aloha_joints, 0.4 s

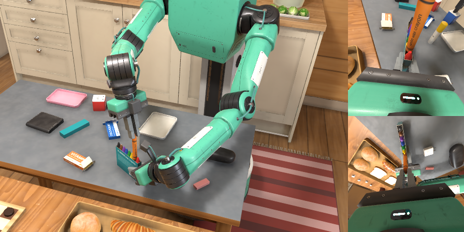R joints 79 -15 -42 36 -131 96 142, 759 105 188, 7 26 -96, -98 22 -1, 9. L joints 61 11 -29 31 -91 96 -96, 758 104 42, -19 -82 -53, -97 23 0, 15. Torso joints 571. Base. Camera 1418 638 854, -70 -42 -58, -54 84 4
[1.069, 0.190, -0.514, 0.547, -1.586, 1.670, -1.676, 0.14, 1.377, -0.254, -0.735, 0.635, -2.284, 1.669, 2.482, 0.08, 0.571, 0.000, 0.000, 0.000]

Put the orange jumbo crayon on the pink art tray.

[1.070, 0.189, -0.514, 0.547, -1.586, 1.671, -1.676, 0.12, 1.411, -0.263, -0.727, 0.607, -2.269, 1.688, 2.480, 0.00, 0.571, 0.000, 0.000, 0.000]
